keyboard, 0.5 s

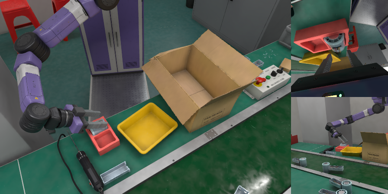R -185 718 507, 64 64 43, -56 0 83, 54. Camera 802, 0 75 66, 100 0 0

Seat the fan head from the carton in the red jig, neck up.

> f1 x6
